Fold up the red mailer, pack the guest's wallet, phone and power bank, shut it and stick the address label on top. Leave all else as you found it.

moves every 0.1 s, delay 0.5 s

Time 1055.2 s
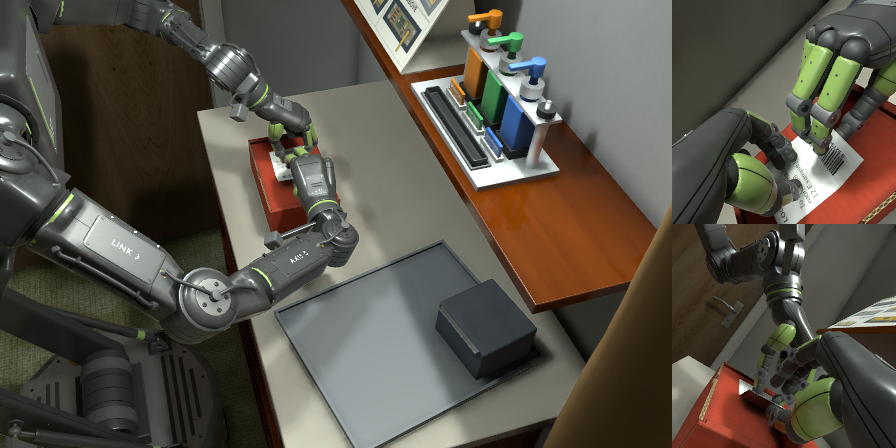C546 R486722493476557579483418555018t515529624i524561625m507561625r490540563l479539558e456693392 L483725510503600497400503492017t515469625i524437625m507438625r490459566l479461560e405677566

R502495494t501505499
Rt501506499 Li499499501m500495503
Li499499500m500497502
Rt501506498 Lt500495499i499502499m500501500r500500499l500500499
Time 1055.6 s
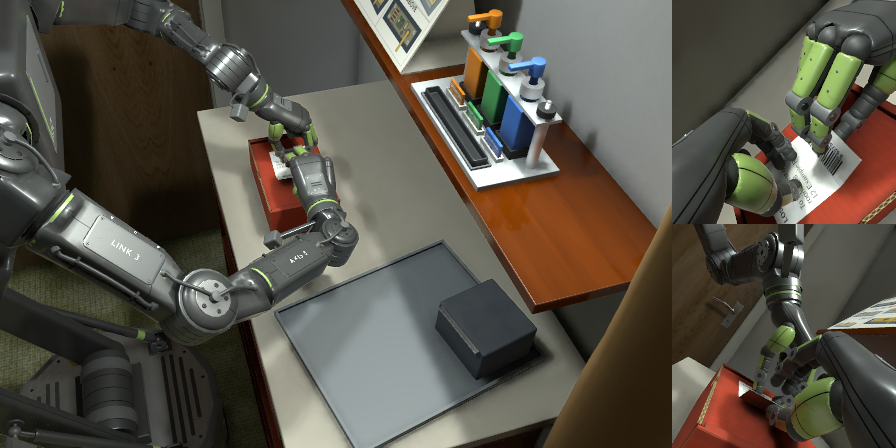C546 R485721493476557579483418555017t514529625i524562625m507561625r490540565l479539560e456693391 L483725510503600497400503492018t515470625i524436625m506438625r490459566l479461560e405677566

R501497495 Lt501491498i500504499m500503499r500500497l500500497
R502496493t500503499 Lt501491498m500503499
R501498493t499498501 Lt501493498i500504499m500503499r500500497
R501498493t499497501 Lt499506502i500499501m500496502r500500502l500500502
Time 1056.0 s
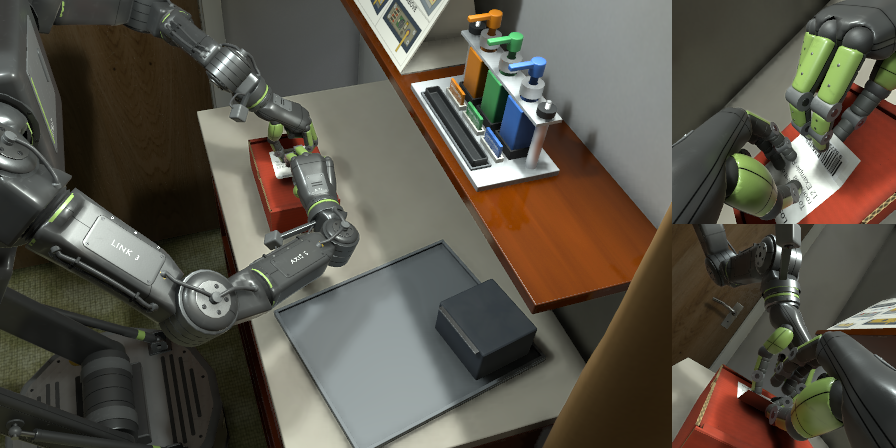C546 R486720492476557579483418555016t515530625i524562625m507561625r490540566l479539560e456693390 L483725510504600497400503492018t515470624i524436625m506438625r490459566l479461560e405677566

R500498494 Li500498501m500496502l500500502
L496505499500501502500
Li501498501m500496501l500500501
L497506500t500504501m501496502
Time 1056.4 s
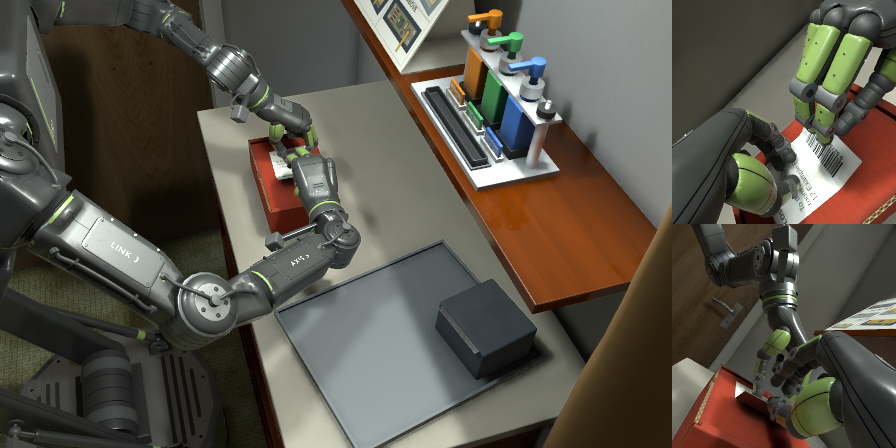C546 R486720491477557579483418555011t516535623i524562625m507561625r490540566l479539560e457692388 L483725510504600497400503492012t516465623i523438625m506439624r490459564l479461558e405677566

Lm501495502
Lt499504501i501498501
Lt499504501
Lt499504501m500495502
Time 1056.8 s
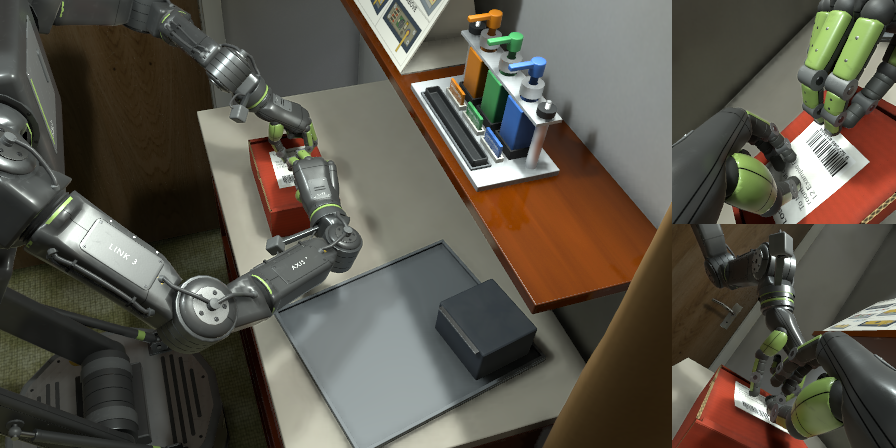C546 R487719488477557579483418555014t515533624i524562625m507561625r490540566l479539560e457692387 L483725510504600497400503492014t515467624i523437625m506439624r490459565l479461559e404677566

Lt499504501
Lt499505501m500495502
hold
Lt498505501m500495503
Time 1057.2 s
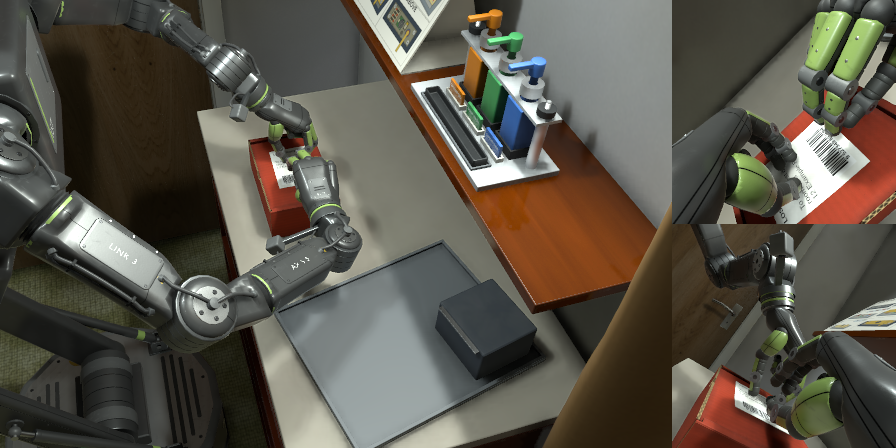C546 R487719488476557579483418555014t515533624i524562625m507561625r490540566l479539560e457692387 L483725510503600497400503492015t516468624i524437625m506438624r490459566l479461559e404677566

R500499499 Li501497501m500494503
R502498489
R506495478 L497505499
R509489469 L498496498t499504500e503495500
R510484464 L499487495i500498501e506492500
R511483461 L502485487t500499500i499500500e512495494
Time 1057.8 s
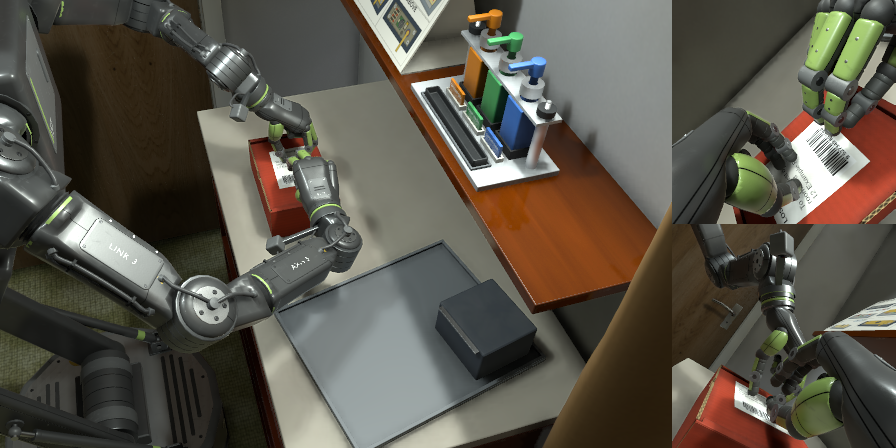C546 R487719488476557579483418555014t515533624i524562625m507561625r490540566l479539560e457692387 L483725510503600497400503492017t515469624i524437625m506438625r490459566l479461559e404677566

R510485460500500500500 L504489479t501497499i499502499m500503498
R510485459 L505493476m500504498
R509487462 L506497477m500504498
R506492477 L504504485t500499500
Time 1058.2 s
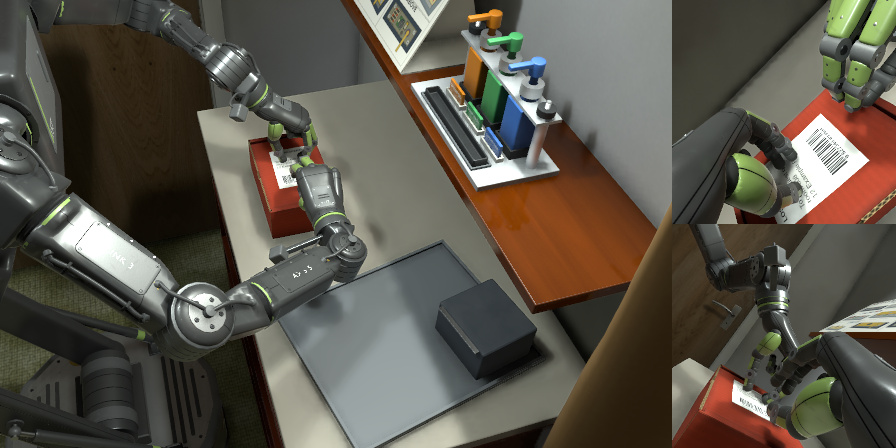C546 R489717480477557579483418555014t515533624i524562625m507561625r490540566l479539560e456690381 L483725510502600497400502492023t514473625i525435626m506435626r490459566l479461559e405676566

L501511494
L499514498
L499513499
L499508499
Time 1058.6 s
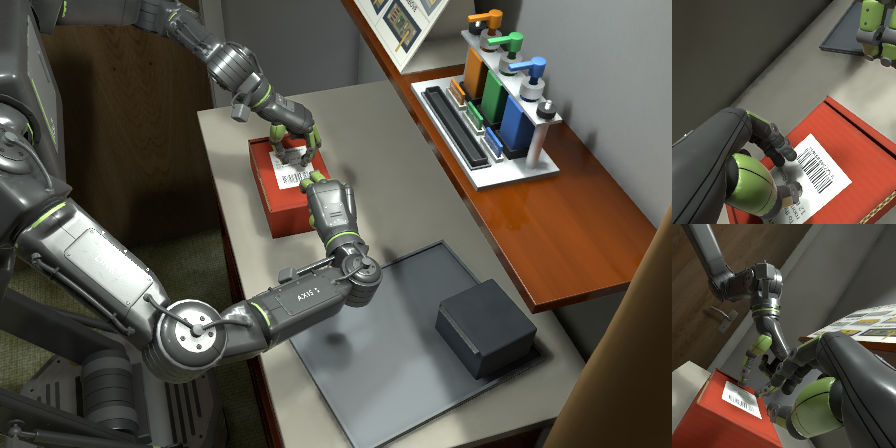C546 R494710463477557579484418555014t515533624i524562625m507561625r490540566l479539560e455684370 L485720502502600497400502492021t515471624i524436626m506434626r490459566l479461559e411676562

hold
hold
Lt501500500m500499501
L497502501
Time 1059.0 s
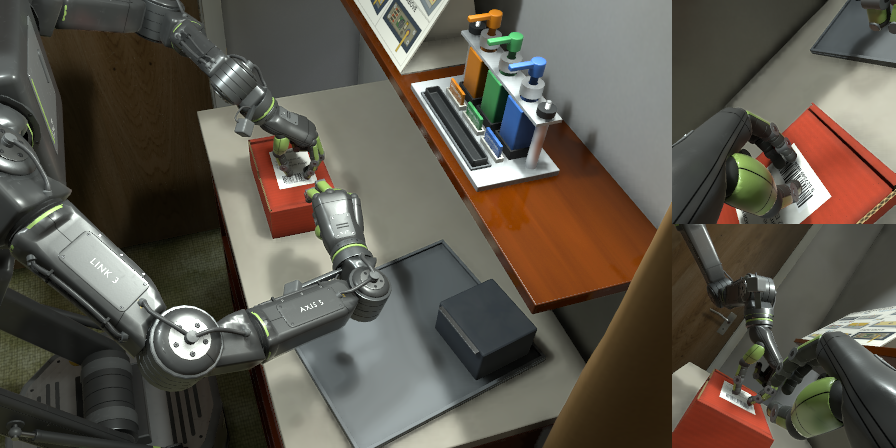C546 R496709457477557579484418555014t515533624i524562625m507561625r490540566l479539560e455683368 L486724498502600497400501492019t515470624i524437625m506436625r490459566l479461559e413679558

L496493507i501498501m501498502
L494485515
L492485524e488487519
L489492530i500501499m500501499
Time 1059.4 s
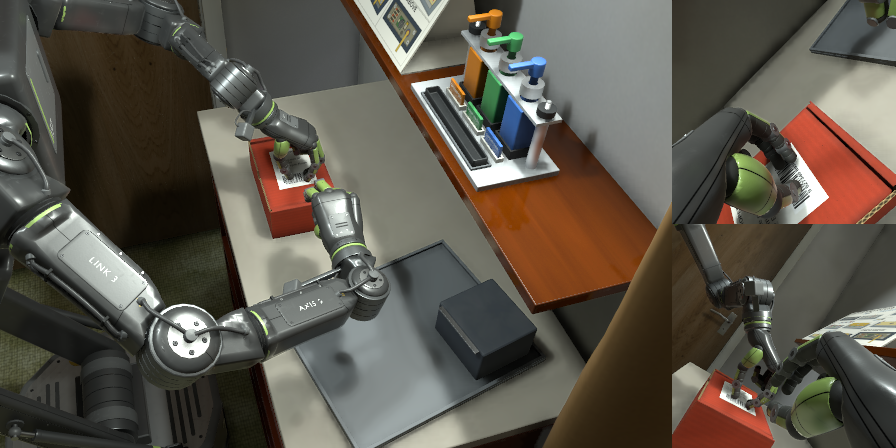C546 R496709457477557579484418555014t515533624i524562625m507561625r490540566l479539560e455683368 L486725497503600497400502492017t514470624i523438625m506438624r490459566l479461559e413679558

L489497534
L490499532
L493504520
L496510508
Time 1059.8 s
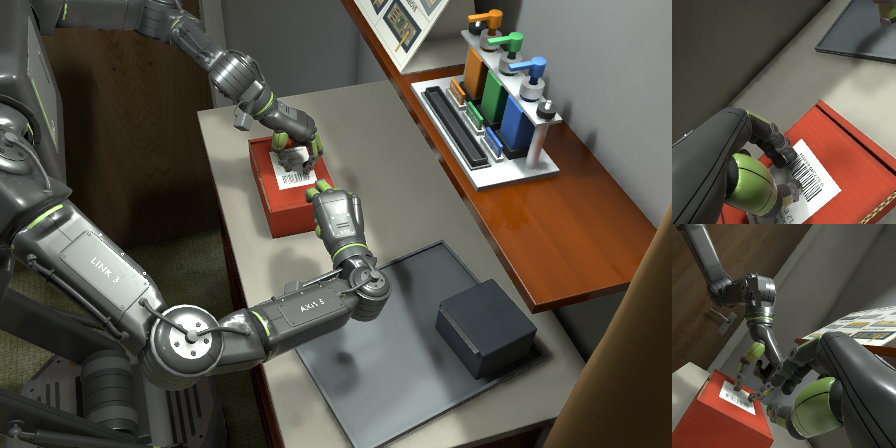C546 R496709457477557579484418555014t515533624i524562625m507561625r490540566l479539560e455683368 L486723500502600497400502492019t515470624i524436626m507436626r490459566l479461559e411678560

L498513504
L499512503
L499507501
L498504501i500499501
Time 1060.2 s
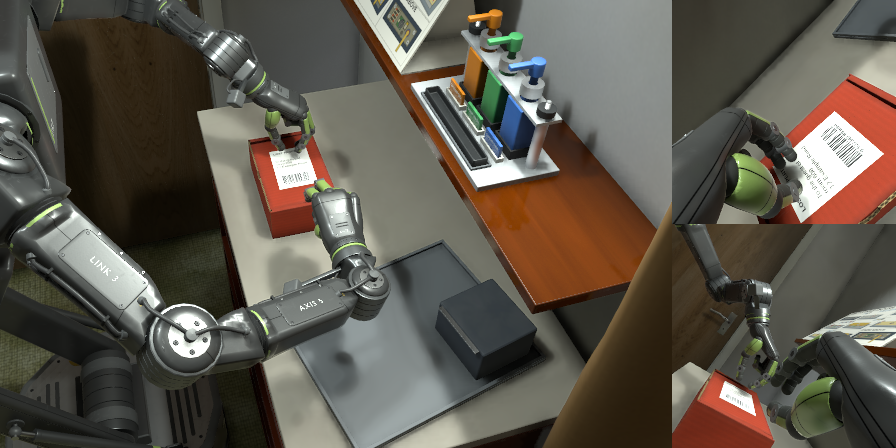C546 R496709457477557579484418555014t515533624i524562625m507561625r490540566l479539560e455682368 L481721515502600497400502492018t515470624i524437625m507437625r490459566l479461559e402674570

hold
Lm499498502
R499498500t500494500i500506500m500506500 L498501501t499507501i500492501m499490502
R495496496t500482500i500518500m500518500 L496484503t499522500i499481500m499480501
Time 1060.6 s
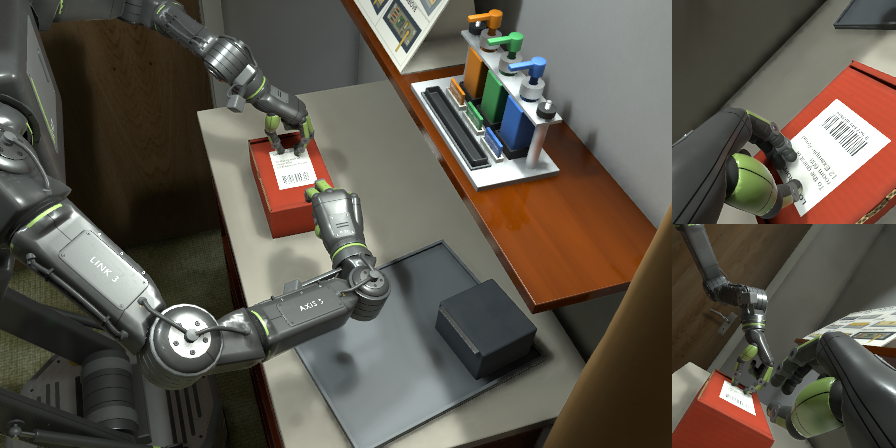C546 R496709457477557579484418555014t515533624i524562625m507561625r490540566l479539560e455682368 L481725517502600497400502492017t515470624i524437625m507438624r490459566l479461559e400675570

R492493492t500473500i500523500m499523500 L494467507t500526500i500468499m499469500e500481509
R490492490i500522500m499522500 L485463516t500519499i500477499m500477499
R489492490 L475472526i500490500m501490500
R489492490t500495500 L470481533m501500500
R489492491i500501500 L469486536t500501500i500503500
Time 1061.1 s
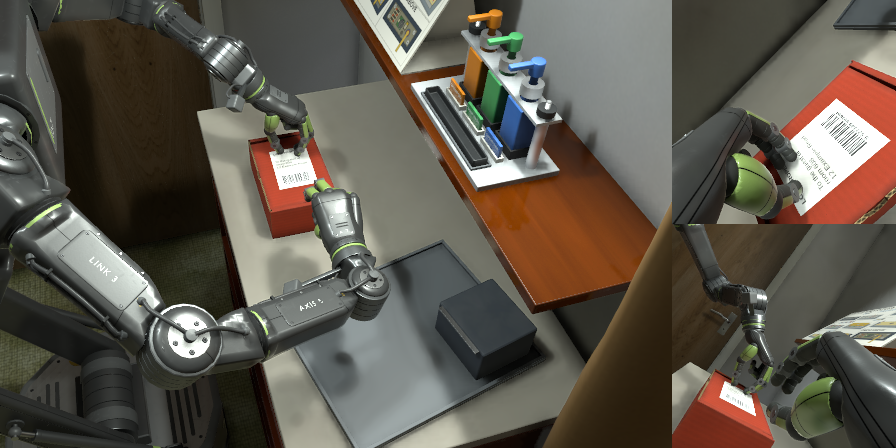C546 R496708457477557579483418555019t515530624i524564625m507564625r490540566l479539560e455682368 L480725517502600497400502492024t515473625i524434626m506434625r490459566l479461559e400675570

R490492491 L469488536
R491492490 L469488535
R491492490 L469488535
R491493491 L471489532
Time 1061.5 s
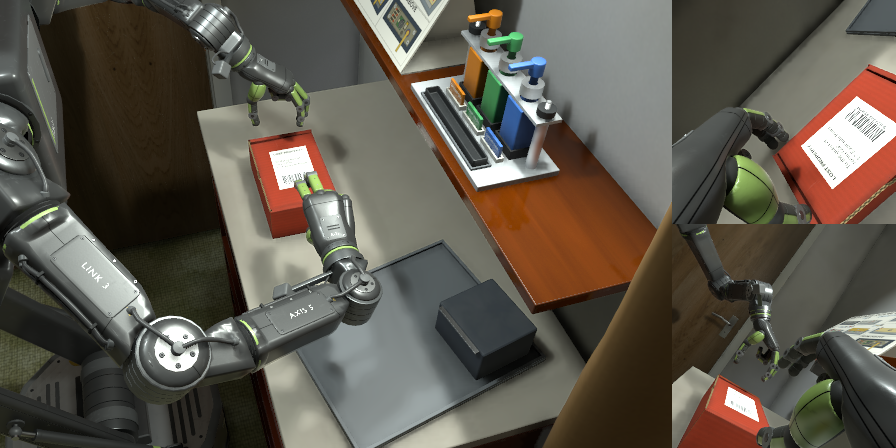C546 R493706453477557579484418555067t515506624i524588625m506587625r490540566l479539560e452681362 L475712523502600497400502492072t515495624i524408625m506408625r490459566l479461559e393667577

R494495494 L482492520
R497498497
L500500500
hold
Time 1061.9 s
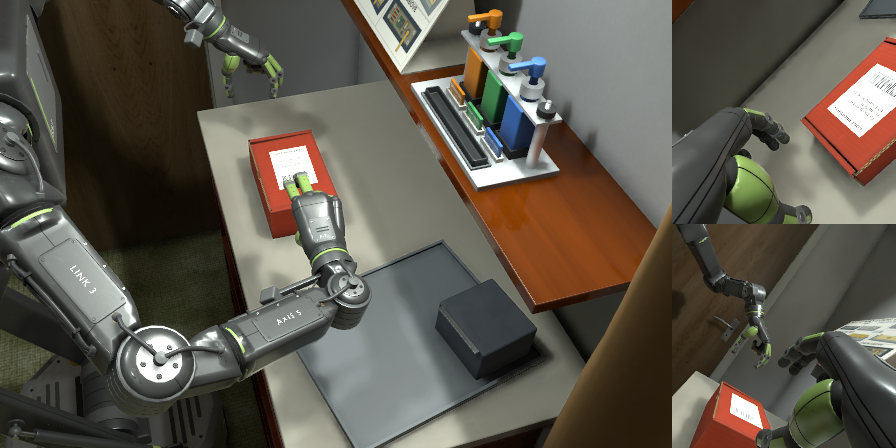C546 R488702448477557579483418555070t515504625i524589625m506589625r490540566l479539560e449678356 L459706541502600497400502492070t515496624i524411625m506410625r490459566l479461559e374659585

hold
hold
hold
hold
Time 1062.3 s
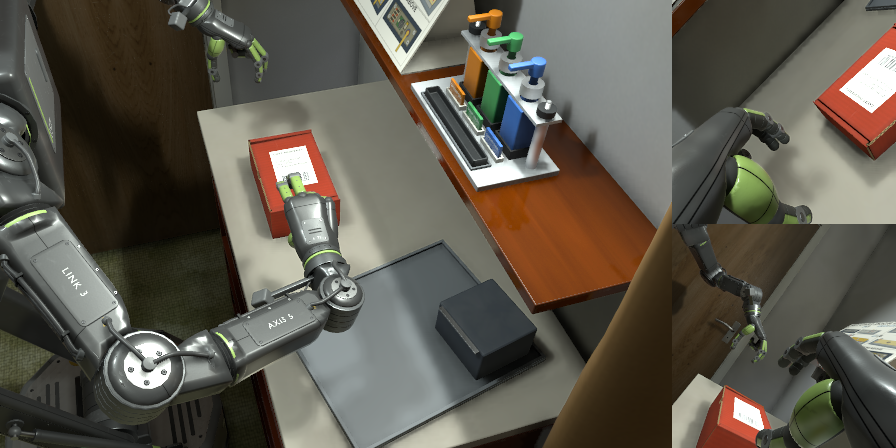C546 R486701446477557579483418555070t515504625i524589625m506589625r490540566l479539560e447677353 L453704548502600496400502492070t515496624i524411625m506410625r490459566l479461559e361653587

hold
hold
hold
hold
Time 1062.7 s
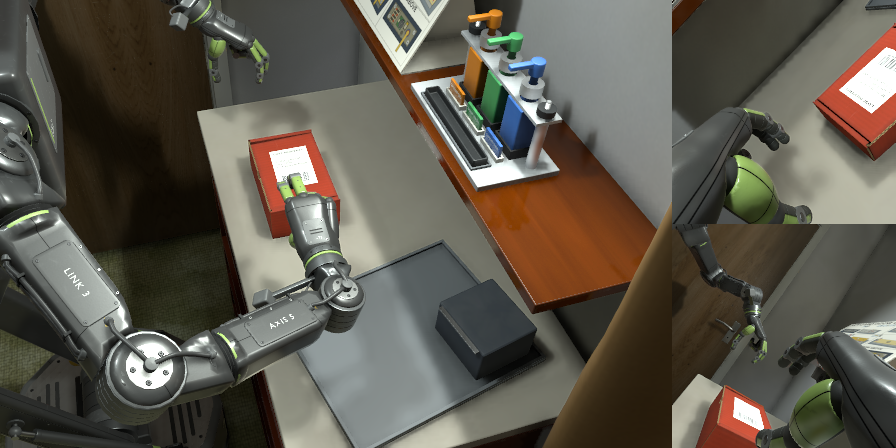C546 R486701446477557579483418555070t515504625i524589625m506589625r490540566l479539560e447677353 L453704548502600497400502492070t515496624i524411625m506410625r490459566l479461559e361653587

hold
hold
hold
hold
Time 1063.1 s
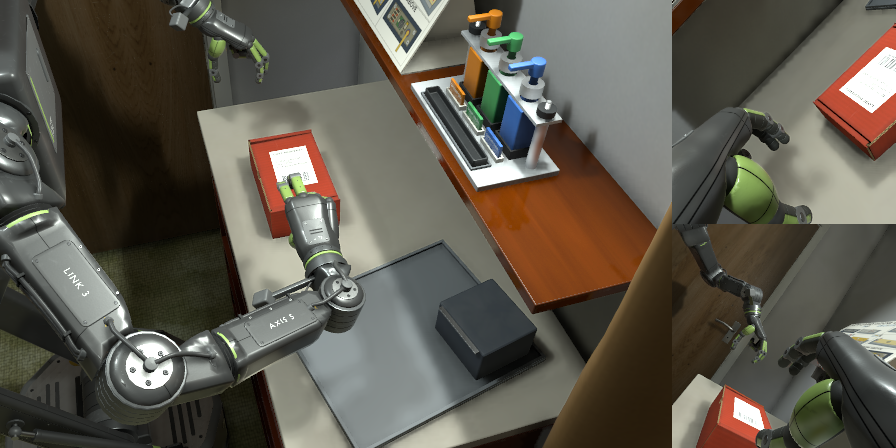C546 R486701446477557579483418555070t515504625i524589625m506589625r490540566l479539560e447677353 L453704548502600497400502492070t515496624i524411625m506410625r490459566l479461559e361653587

hold
hold
hold
hold
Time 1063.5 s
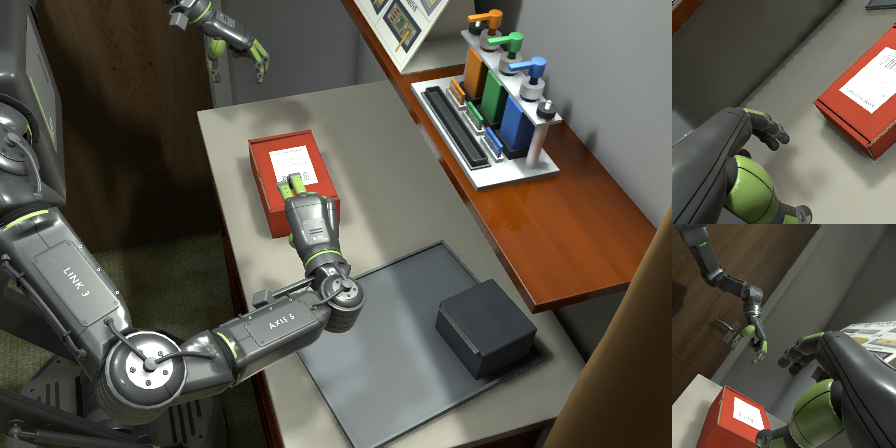C546 R486701446477557579483418555070t515504625i524589625m506589625r490540566l479539560e447677353 L453704548502600497400502492070t515496624i524411625m506410625r490459566l479461559e361653587

done
